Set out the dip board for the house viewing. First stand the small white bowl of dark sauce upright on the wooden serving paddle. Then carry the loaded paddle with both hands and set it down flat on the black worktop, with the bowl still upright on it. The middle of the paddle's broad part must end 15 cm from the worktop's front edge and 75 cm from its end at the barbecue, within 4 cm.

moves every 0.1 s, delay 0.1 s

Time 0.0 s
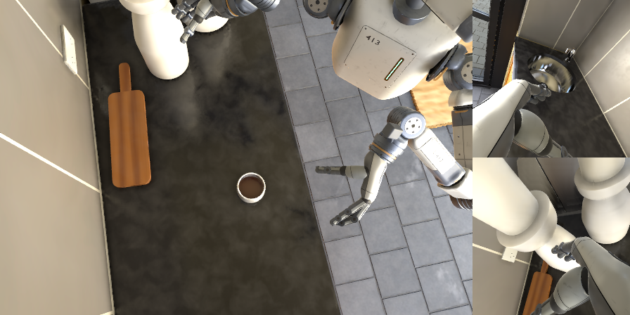C574 R469695388424549456476541588096t515488623i521606624m504606625r487607622l472604602e504673449 L553710293414548483474487596096t515512623i521394624m504394625r487393622l472396602e639717296

hold
R499500494497498500500
R497500486493495499500e499502499
R496499478490492499500e499502499
R496497473488490499500e501499500
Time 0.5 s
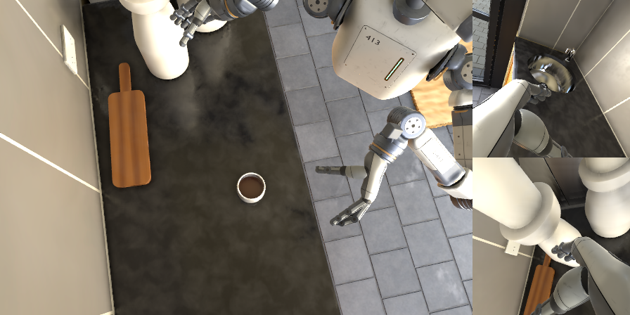C574 R469694384427546449472547584096t515488623i521606624m504606625r487607622l472604602e504673449 L553710293414548483474487596096t515512623i521394624m504394625r487393622l472396602e639717296

R496495472487490499500e500500500
R497494474488491499500e499501500
R499495482491493499500e500501500
R500498492
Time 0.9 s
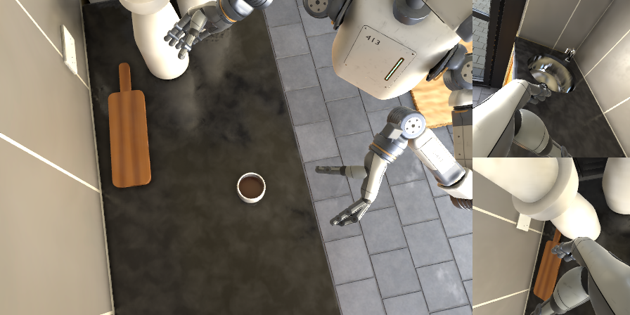C574 R468692372436537432462561569096t515488623i521606624m504606625r487607622l472604602e503673449 L553710293414548483474487596096t515512623i521394624m504394625r487393622l472396602e639717296

hold
R500500500
hold
R500498500 L500498500
R500493500e500494500 L500493500e500493500
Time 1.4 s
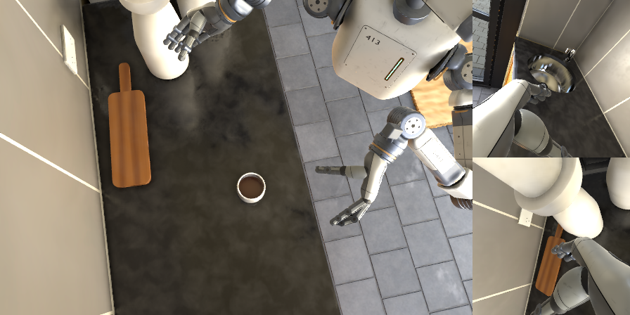C574 R468691371437535431461563567096t515488623i521606624m504606625r487607622l472604602e504673449 L553710293414548483474487596096t515512623i521394624m504394625r487393622l472396602e639717296

R500487500e500487500 L500486500e500486500
R500480500e500481500 L500480500e500481500
R500475500e501477500 L500476500e498478499
R500476500e501477500 L500476500e498478499
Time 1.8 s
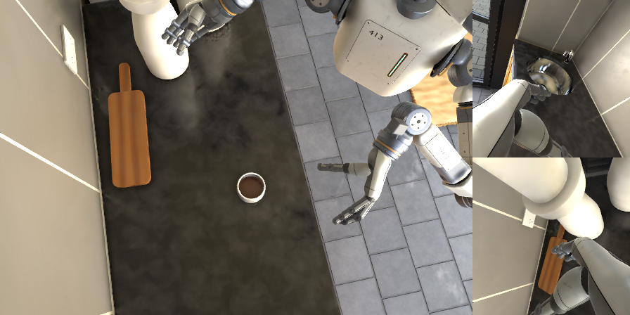C574 R468684371437535431461563567096t515488623i521606624m504606625r487607622l472604602e504668449 L553703293414548483474487596096t515512623i521394624m504394625r487393622l472396602e639711296

R500479500e501479500 L500479500e499480500
R500480500e500481500 L500480500e500481500
R500480500e500481500 L500480500e500480500
R500480500e500480500 L500480500e500480500
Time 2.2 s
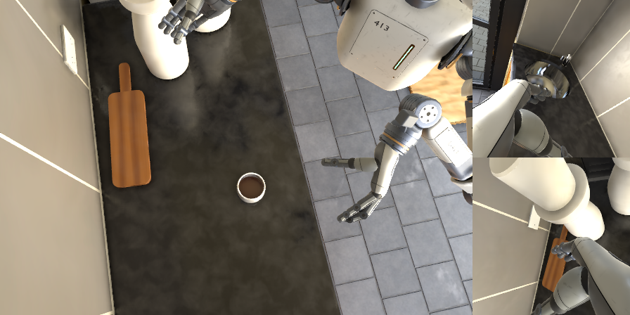C574 R468675371437535431461563567096t515488623i521606624m504606625r487607622l472604602e504658449 L553693293414548483474487596096t515512623i521394624m504394625r487393622l472396602e639702295

R500481500e500480500 L500481500e500480500
R500481500e500481500 L500481500e500481500
R500482500e500482500 L500481500e500481500
R500482500e500482500 L500481500e500482500
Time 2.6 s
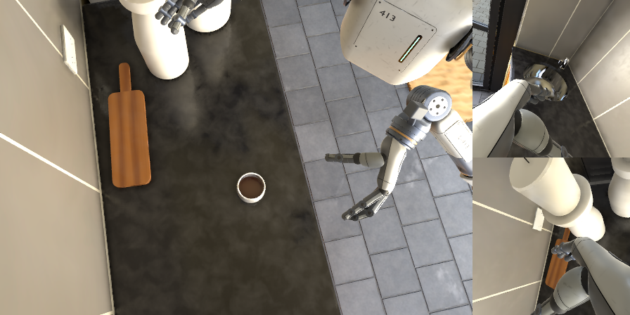C574 R468666371437535431461563567096t515488623i521606624m504606625r487607622l472604602e504650449 L553685293414548483474487596096t515512623i521394624m504394625r487393622l472396602e638693295

R500482500e500482500 L500483500e501482501
R500482500e500481500 L500483500e501482501
R500484500e499483500 L500484500e502482501
R500490500e498488500 L500490500e503486501
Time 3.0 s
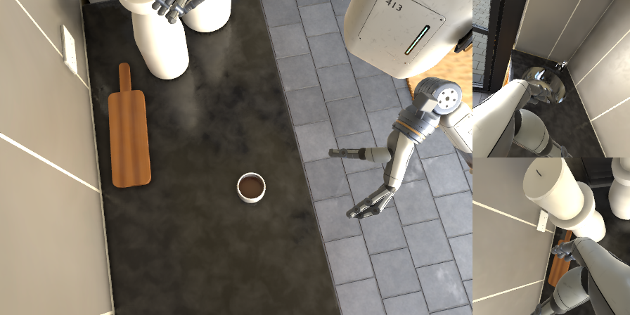C574 R468658371437535431461563567096t515488623i521606624m504606625r487607622l472604602e504642449 L553677293414548483474487596096t515512623i521394624m504394625r487393622l472396602e639685295

L500497500
hold
hold
R500499500
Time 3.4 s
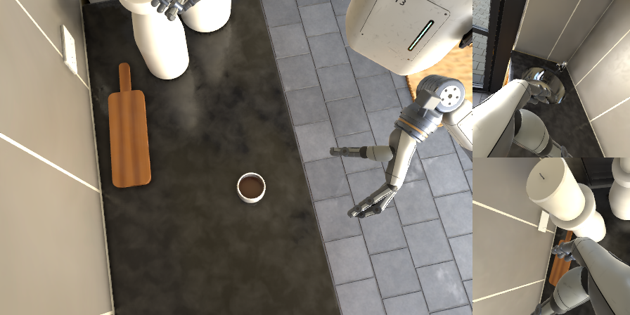C574 R468657371437535431461563567096t515488623i521606624m504606625r487607622l472604602e503639449 L553675293414548483474487596096t515512623i521394624m504394625r487393622l472396602e640682296

hold
L500499500
Re494509497
Re488519494
Re487521492
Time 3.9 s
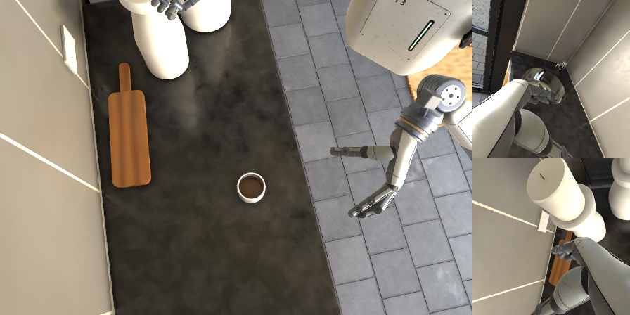C574 R468657371437535431461563567096t515488623i521606624m504606625r487607622l472604602e503640449 L554675293414548483474487596096t515512623i521394624m504394625r487393622l472396602e639682296

R500500499e489518492
R501501498499499499500
R505504494497497497500
R510508487494495492500
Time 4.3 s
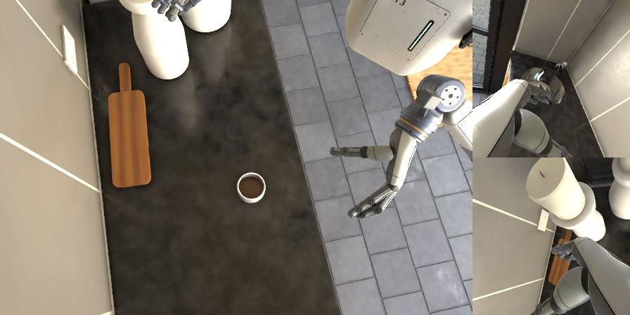C574 R468657370439536430461564566096t515488623i521606624m504606625r487607622l472604602e498648446 L553675293414548483474487596096t515512623i521394624m504394625r487393622l472396602e639682296

R518513476489491486500
R526516468485488480500
R534515461480485475500
R539511459478485472500
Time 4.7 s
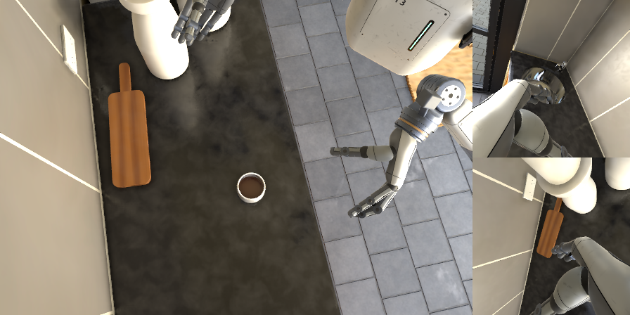C574 R478663358458534416471583548096t515488623i521606624m504606625r487607622l472604602e497651444 L553675293414548483474487596096t515512623i521394624m504394625r487393622l472396602e639682296

R542503459476486470500
R544494461475487469500
R542485464475488468500
R539477467475489466500
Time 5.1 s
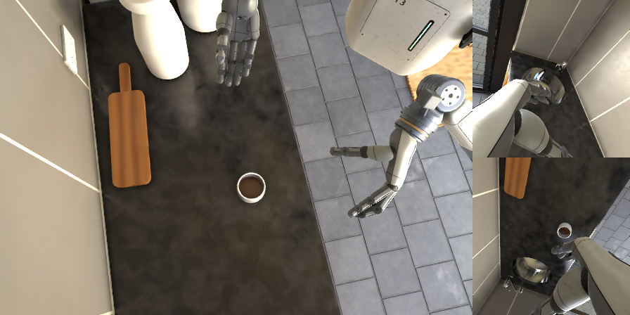C574 R498662341488513402507599512096t515488623i521606624m504606625r487607622l472604602e495659442 L553675293414548483474487596096t515512623i521394624m504394625r487393622l472396602e639682296

R534469472476491465500
R527463476476493464500e495518490
R519459480477495464500e491535478
R511458482478497463500e492535475
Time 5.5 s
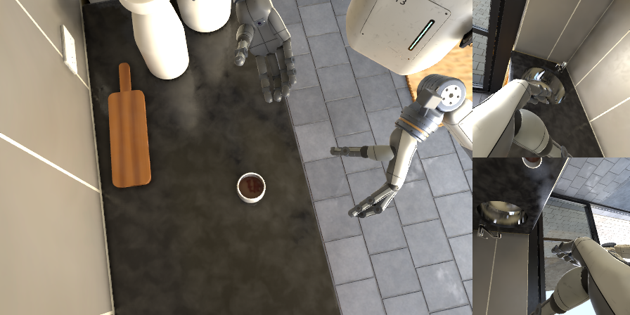C574 R512647330497481402557580483096t515488623i521606624m504606625r487607622l472604602e494662440 L554675293414548483474487596096t515512623i521394624m504394625r487393622l472396602e639681296

R503457485480498462500
R494458488481500461500
R484461490483501461500
R478468491486502463500
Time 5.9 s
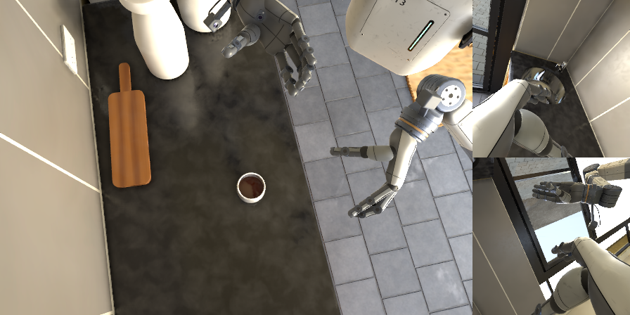C574 R511628324480460411590528468096t515488623i521606624m504606625r487607622l472604602e491674430 L553675293414548483474487596096t515512623i521394624m504394625r487393622l472396602e639682296

R476477492489503469500
R476484494492504474500
R477487494493503476500
R474491494494503475500
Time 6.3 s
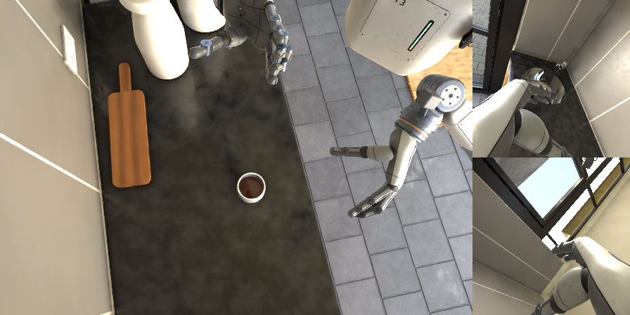C574 R500618321458462418591480463096t515488623i521606624m504606625r487607622l472604602e490673428 L553675293414548483474487596096t515512623i521394624m504394625r487393622l472396602e639682296

R470496494495504474500e498479504
R466499494496506473500
R460506491497507469500
R453513489497508463500
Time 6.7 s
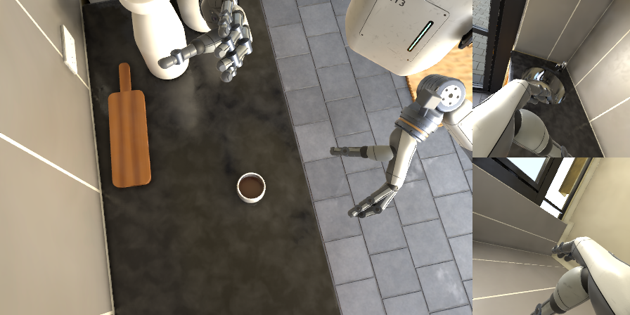C574 R486617318440477423573444461096t515488623i521606624m504606625r487607622l472604602e489664429 L553675293414548483474487596096t515512623i521394624m504394625r487393622l472396602e639682296

R451524487499509460500
R452532487501510461500
R456539488503511462500
R460544490505512463500
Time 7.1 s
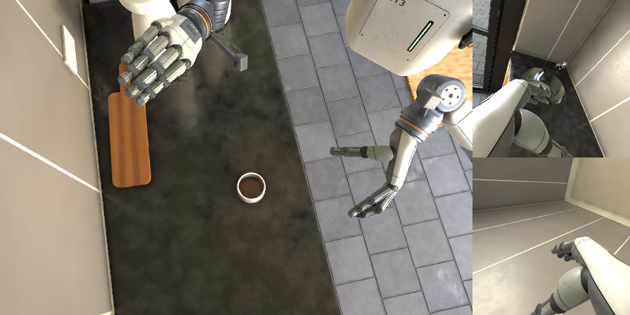C574 R464630313428517433524415453096t515488623i521606624m504606625r487607622l472604602e488664422 L553675293414548483474487596096t515512623i521394624m504394625r487393622l472396602e639682296

R464549493506512465500
R468552496507512467500
R471555500508514467500
R475555504509514468500
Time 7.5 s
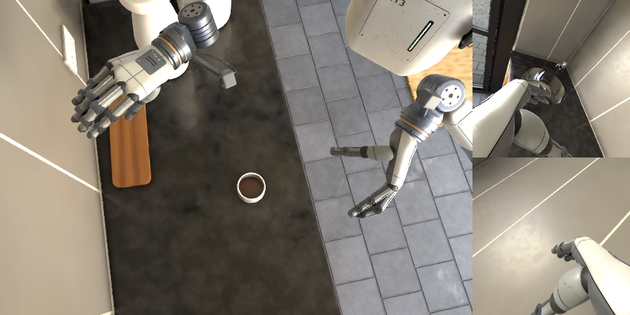C574 R449654311437559450470422445096t515488623i521606624m504606625r487607622l472604602e487665415 L553675293414548483474487596096t515512623i521394624m504394625r487393622l472396602e639682296

R477556509510515469500
R478556514510516471500
R479554520510517472500
R479553526510519473500
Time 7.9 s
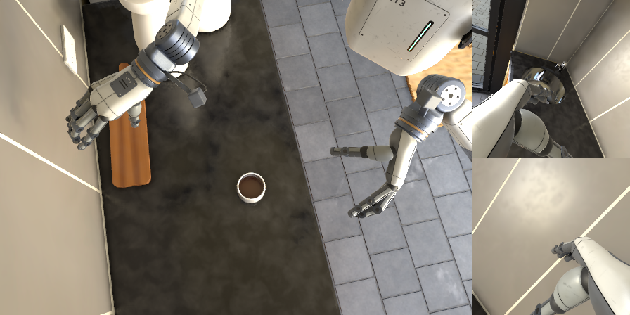C574 R440680316463589474428455448096t515488623i521606624m504606625r487607622l472604602e487666408 L553675293414548483474487596096t515512623i521394624m504394625r487393622l472396602e639682296

R478548531509519477500
R476545536509520479500
R476539537507519483500e500499493
R479532534506516487500
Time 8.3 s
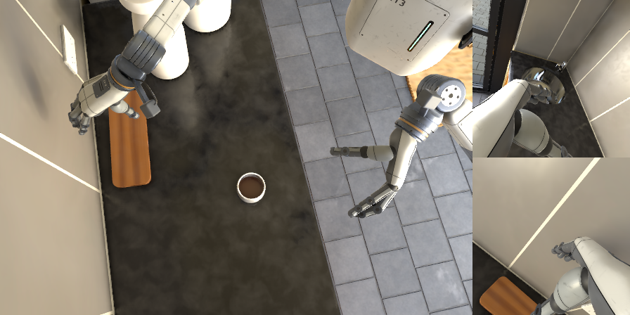C574 R431701331492600494405491469096t515488623i521606624m504606625r487607622l472604602e487669403 L553675293414548483474487596096t515512623i521394624m504394625r487393622l472396602e639682296

R484522527504512491500
R490514518503508495500
R495506509
R498502503501501500500
